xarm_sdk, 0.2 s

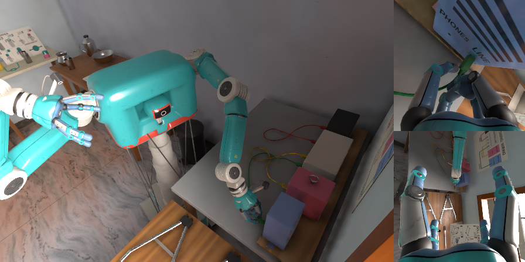R 339 -261 500, 38 76 -53, 92 -37 12, 126, tips 0 -73 123, 72 0 123, 0 72 123, -72 0 123. L 639 73 50, 57 14 -81, 79 20 58, 0, tips 0 -16 97, 11 0 122, 0 15 73, -9 0 122. Base. Camera 884 -272 834, -65 38 -65, 57 81 -10
right.set_servo_cartesian([339.1, -260.7, 500.5, 167.3, -57.2, 78.7])
right.set_gripper_position(850)
right.move_thumb(0.0, -72.6, 123.2)
right.move_index(72.4, 0.0, 123.3)
right.move_middle(0.0, 72.4, 123.3)
right.move_ring(-72.4, 0.0, 123.3)
left.set_servo_cartesian([639.3, 72.9, 50.4, 144.3, 0.1, 104.3])
left.set_gripper_position(0)
left.move_thumb(0.0, -16.2, 96.8)
left.move_index(10.9, 0.0, 122.1)
left.move_middle(0.0, 15.5, 72.9)
left.move_ring(-8.7, 0.0, 122.1)
base.move(0.0, 0.0, 0.0)

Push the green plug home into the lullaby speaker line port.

right.set_servo_cartesian([339.0, -260.6, 500.5, 167.3, -57.2, 78.7])
left.set_servo_cartesian([641.1, 74.3, 52.3, 144.0, 0.1, 104.4])
left.move_thumb(0.0, -23.5, 85.2)
left.move_index(20.9, 0.0, 123.1)
left.move_middle(0.0, 17.0, 78.9)
left.move_ring(-17.7, 0.0, 122.1)
base.move(-0.1, 0.0, 0.0)
